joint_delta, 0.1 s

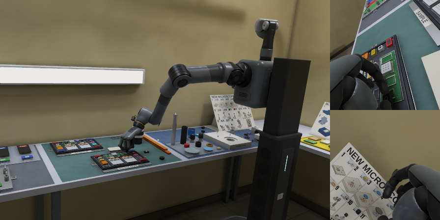R joints 18 43 12 113 49 -95 3, 561 -385 325, 0 0 -100, 98 22 0, 16, tips 17 24 108, 26 69 109, 6 44 75, -13 40 67. L joints 24 89 -75 93 50 -63 142, 369 646 32, 0 1 -100, 28 -96 -1, 2, tips 18 -32 108, 25 -57 110, 6 -45 63, -13 -42 57. Torso joints 699. Base. Camera -945 1305 588, 81 -55 -21, -54 -84 8

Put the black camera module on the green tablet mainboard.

R500500499500500500500500t500500500i500500500m500500500r500500500 L499498500496501500500498t501493497i499508495m500500500r500501501 B500500500
